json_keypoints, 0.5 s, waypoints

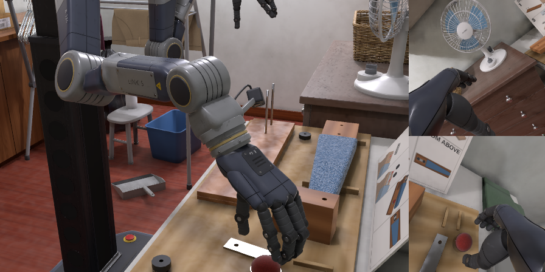R 587 -524 85, 0 -1 -100, 94 -33 0, 64, tips 15 7 125, 21 86 125, 4 87 125, -12 87 122, -27 89 109. L 323 356 243, 34 0 -94, -94 0 -34, 96, tips 15 12 123, 21 -106 124, 4 -106 125, -13 -107 122, -28 -104 102. Base. Camera 705 -1077 477, -33 86 -39, 93 36 -1
{"right": {"points": [587.1, -523.6, 205.1, 547.3, -510.2, 85.0, 626.9, -538.5, 85.2], "thumb": [15.2, 7.2, 124.7], "index": [21.0, 86.5, 125.2], "middle": [4.0, 86.7, 125.4], "ring": [-12.5, 87.3, 121.7], "little": [-27.3, 88.6, 109.3]}, "left": {"points": [282.4, 355.7, 355.8, 268.6, 356.5, 223.3, 377.7, 356.0, 262.7], "thumb": [15.0, 12.0, 123.1], "index": [21.1, -105.7, 124.2], "middle": [4.0, -106.2, 125.3], "ring": [-12.6, -106.9, 121.5], "little": [-28.2, -104.4, 102.2]}, "base": [0.0, 0.0, 0.000]}

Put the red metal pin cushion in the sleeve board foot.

{"right": {"points": [587.8, -523.9, 155.0, 547.0, -509.8, 35.3, 626.4, -538.5, 34.6], "thumb": [15.3, 7.0, 124.8], "index": [21.0, 86.9, 125.2], "middle": [4.0, 86.5, 125.3], "ring": [-12.5, 87.2, 121.7]}, "left": {"points": [282.4, 355.7, 355.8, 268.7, 356.4, 223.2, 377.8, 355.9, 262.7]}}
